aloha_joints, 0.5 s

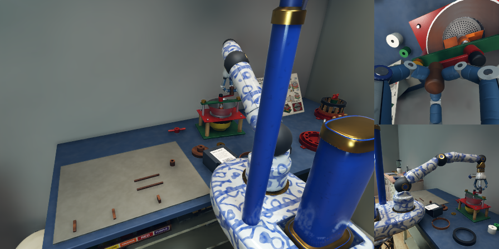R joints 1 54 -42 48 26 84 -61, 633 -212 245, -1 -14 -99, 86 51 -8, 20, tips 0 -20 132, 14 8 131, -17 8 132. Torso joints 591. Base. Camera -415 500 686, 82 -34 -47, -39 -92 0
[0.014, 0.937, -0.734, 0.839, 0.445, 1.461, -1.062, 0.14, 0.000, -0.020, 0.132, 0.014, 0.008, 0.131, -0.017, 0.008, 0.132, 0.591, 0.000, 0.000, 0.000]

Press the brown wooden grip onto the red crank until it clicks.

[0.116, 0.953, -0.666, 0.799, 0.526, 1.499, -1.106, 0.04, 0.000, -0.001, 0.118, -0.011, -0.006, 0.106, 0.008, -0.006, 0.109, 0.591, 0.000, 0.000, 0.000]
